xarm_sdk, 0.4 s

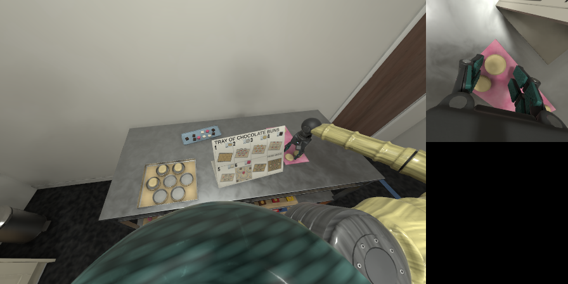R 449 -692 885, 1 -1 -100, 95 32 1, 62. Base. Head -20 50. Camera 122 -44 1627, 60 -21 -77, -34 -94 -1
arm.set_servo_cartesian([449.1, -692.1, 884.6, 179.5, 0.5, 108.8])
arm.set_gripper_position(473)
base.move(0.0, 0.0, 0.0)
head.move(-20.0, 50.0)

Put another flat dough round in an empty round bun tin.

arm.set_servo_cartesian([446.7, -696.0, 847.6, 179.9, 0.3, 108.7])
arm.set_gripper_position(503)
head.move(-19.9, 49.9)
